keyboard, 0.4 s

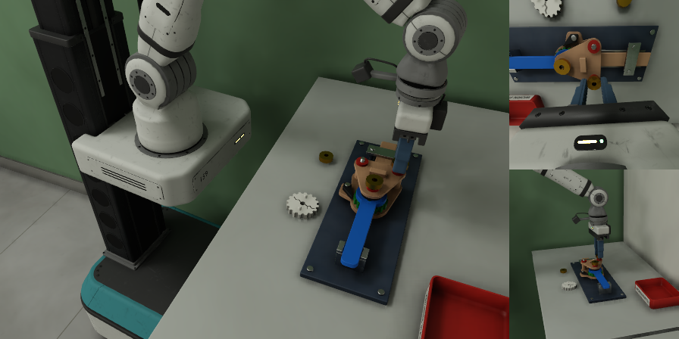R 238 475 578, 0 100 0, 32 0 95, 25. Base. Camera 562, -1 65 76, 100 1 0

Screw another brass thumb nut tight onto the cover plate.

> f1 z15
